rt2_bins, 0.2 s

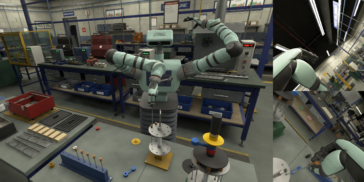R 461 -9 415, 1 -5 -100, 97 -26 2, 6, tips 13 29 104, 20 46 106, 5 50 105. L -152 209 791, -38 -78 -50, 25 43 -87, 81, tips 13 10 103, 18 -89 104, 3 -90 105. Base. Camera 1212 62 812, -90 -19 -39, -19 98 -4

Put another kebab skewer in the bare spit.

0 130 127 120 127 128 128 255 128 128 128 128 128 128 128 128 128 128 128 128 128 128 128 0 128 128 128 128 128 128 128 128 128 128 128 128
